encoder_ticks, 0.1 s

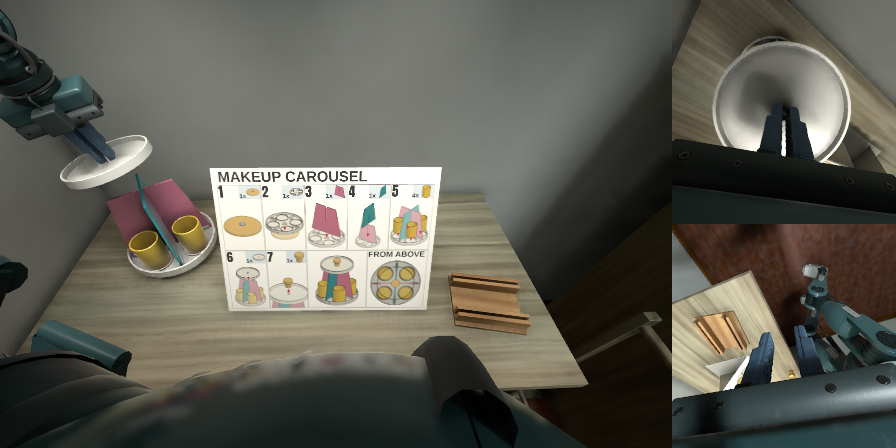R joints 107 93 -105 119 -75 90 -79, 317 -377 241, -7 25 -97, -97 -25 0, 25. L joints 87 94 -77 92 -88 88 43, 385 563 286, 19 -2 -98, 68 -72 15, 6. Torso joints 461. Base. Head 19 48. Camera 104 26 587, 63 22 -74, 33 -95 0
3264,3111,854,3401,1190,3066,1153,25,3035,3115,1168,3098,1047,3052,2535,6,461,0,0,2048,2264,2594

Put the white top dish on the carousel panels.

3264,3111,854,3401,1190,3066,1152,25,3020,3107,1166,3150,966,3047,2669,0,461,0,0,2048,2265,2594
